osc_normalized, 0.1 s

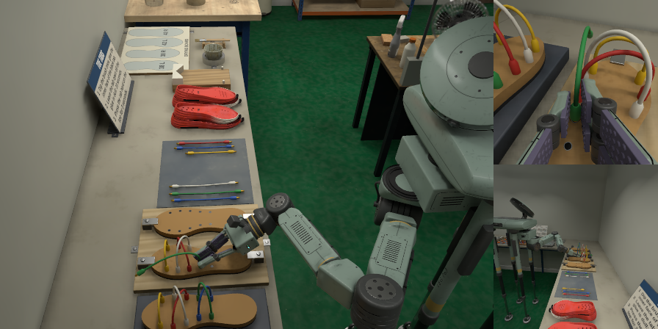R 753 45 70, 87 27 -41, 31 -95 2, 10. Base. Camera 736 752 1027, -9 -74 -66, -99 10 3

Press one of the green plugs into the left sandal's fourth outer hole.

[0.002, -0.001, -0.006, 0.000, 0.000, 0.000, 1.00, 0.000, 0.000, 0.000]
